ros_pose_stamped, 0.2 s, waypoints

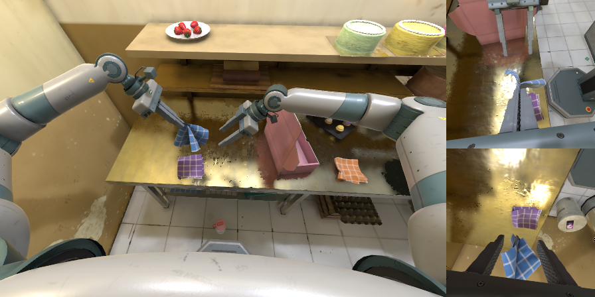R 563 27 235, -1 65 -76, -100 -1 0, 70. L 559 190 305, 1 -55 -84, -100 -7 4, 2. Base. Head 3 54. Camera 129 5 761, 58 3 -81, 5 -100 0
right_pose: {position: {x: 0.5632, y: 0.0272, z: 0.2352}, orientation: {x: -0.668, y: 0.660, z: 0.246, w: 0.241}}
right_gripper: {position: 0.0698}
left_pose: {position: {x: 0.5589, y: 0.1901, z: 0.3054}, orientation: {x: 0.706, y: -0.649, z: 0.197, w: 0.206}}
left_gripper: {position: 0.0022}
base: {forward: 0.0000, left: 0.0000, turn_left: 0.000}
head: {pan: 0.050, tilt: 0.948}

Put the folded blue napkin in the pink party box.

right_pose: {position: {x: 0.5632, y: 0.0273, z: 0.2353}, orientation: {x: -0.668, y: 0.660, z: 0.246, w: 0.241}}
left_pose: {position: {x: 0.5593, y: 0.1909, z: 0.3054}, orientation: {x: 0.685, y: -0.671, z: 0.201, w: 0.199}}
left_gripper: {position: 0.0005}
base: {forward: -0.0001, left: -0.0001, turn_left: 0.000}
